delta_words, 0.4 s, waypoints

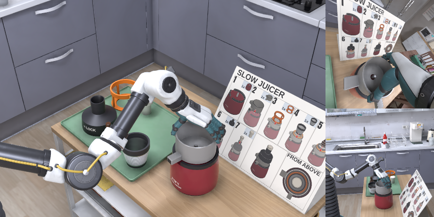R 100 862 963, 0 100 2, 100 0 -4, 96, tips 16 -23 117, 21 111 121, 4 112 122, -12 107 121, -28 104 102. Base. Camera 1049, 0 62 78, 100 0 0

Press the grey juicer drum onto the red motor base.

R down 10 tipaway 0t497510503i499481505m500495501r501494502 B500500500
